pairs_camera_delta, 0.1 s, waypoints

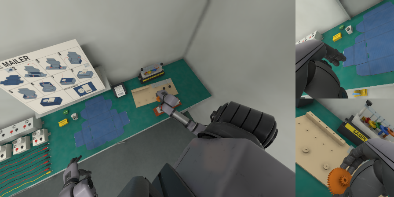R 105 1 891, -1 36 93, -42 -85 33, 47, tips 15 15 124, 23 76 126, 5 76 125, -12 41 57, -27 38 53. L -397 417 614, 0 36 93, 74 62 -24, 96, tips 15 12 123, 26 -105 124, 5 -106 125, -16 -106 122, -40 -102 103. Base. Camera 1729, 0 -36 -93

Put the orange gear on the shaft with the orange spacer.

R: position x=+70 y=+2 z=-22 rotation rx=-0.1 ry=+0.1 rz=+0.0 grip=-15 thumb thumb_x=+1 thumb_y=+15 thumb_z=-2 index index_x=-1 index_y=-8 index_z=-1 middle middle_x=+0 middle_y=-7 middle_z=-2 ring ring_x=+0 ring_y=+0 ring_z=+0 little little_x=+0 little_y=+0 little_z=+0 | L: position x=+0 y=+0 z=+0 rotation rx=+0.0 ry=-0.1 rz=+0.0 | base forward=+0 left=+0 turn_left=+0.0
